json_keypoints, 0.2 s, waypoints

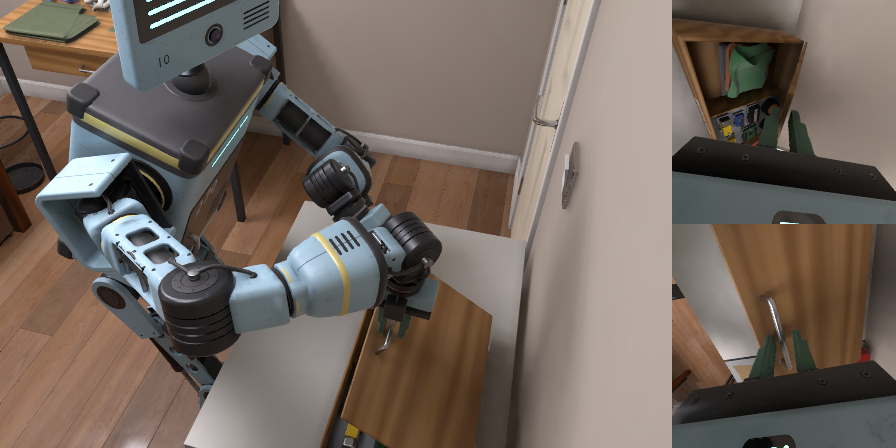R 534 -239 247, -9 1 -100, 100 0 -9, 24. L 510 -96 229, 71 -26 -65, 68 0 73, 14. Base. Camera 642 -878 1096, -22 69 -69, 96 29 -2
{"right": {"points": [544.7, -239.8, 366.9, 512.5, -238.8, 249.2, 556.3, -238.9, 245.4]}, "left": {"points": [425.1, -64.6, 307.8, 521.9, -96.3, 242.1, 498.5, -96.4, 216.7]}, "base": [0.0, 0.0, 0.000]}

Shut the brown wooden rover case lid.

{"right": {"points": [544.7, -239.8, 365.9, 512.5, -238.8, 248.2, 556.3, -238.9, 244.4]}, "left": {"points": [425.4, -64.6, 307.8, 522.1, -96.3, 242.0, 498.9, -96.4, 216.9]}, "base": [0.0, 0.1, 0.000]}
